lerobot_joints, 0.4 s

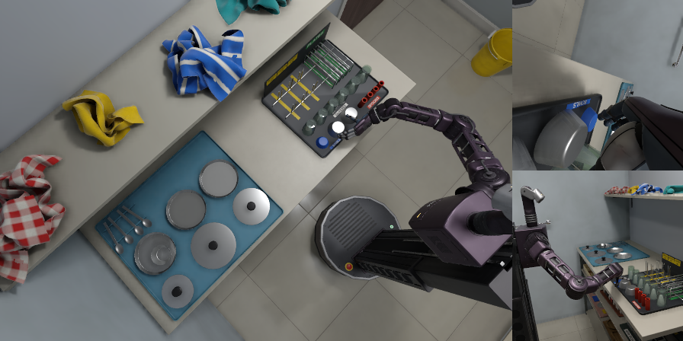R joints 40 44 -49 95 -85 48 59, 538 -90 69, 75 34 -57, -50 85 -14, 81, tips 13 -10 103, 18 89 104, 3 89 105, -11 89 102, -24 88 86. Torso joints 713. Base. Camera 434 502 1290, 16 -14 -98, -64 -76 0
{"j1.pos": 40.0, "j2.pos": 44.3, "j3.pos": -48.9, "j4.pos": 94.7, "j5.pos": -85.4, "j6.pos": 48.0, "j7.pos": 59.3, "grip.pos": 100, "thumb_x.pos": 12.9, "thumb_y.pos": -10.0, "thumb_z.pos": 103.4, "index_x.pos": 17.5, "index_y.pos": 88.6, "index_z.pos": 104.4, "middle_x.pos": 3.5, "middle_y.pos": 88.7, "middle_z.pos": 105.2, "ring_x.pos": -10.8, "ring_y.pos": 89.0, "ring_z.pos": 102.4, "little_x.pos": -23.8, "little_y.pos": 87.8, "little_z.pos": 85.8, "t1.pos": 712.9, "forward.pos": 0.0, "left.pos": 0.0, "turn_left.pos": 0.0}

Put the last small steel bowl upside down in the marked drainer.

{"j1.pos": 43.4, "j2.pos": 48.0, "j3.pos": -47.9, "j4.pos": 101.3, "j5.pos": -85.5, "j6.pos": 50.6, "j7.pos": 66.7, "grip.pos": 100, "thumb_x.pos": 12.7, "thumb_y.pos": -10.3, "thumb_z.pos": 103.5, "index_x.pos": 17.6, "index_y.pos": 89.2, "index_z.pos": 104.1, "middle_x.pos": 3.0, "middle_y.pos": 89.3, "middle_z.pos": 105.2, "ring_x.pos": -10.9, "ring_y.pos": 89.0, "ring_z.pos": 102.4, "little_x.pos": -23.5, "little_y.pos": 88.0, "little_z.pos": 86.0, "t1.pos": 712.8, "forward.pos": 0.0, "left.pos": 0.2, "turn_left.pos": 0.0}
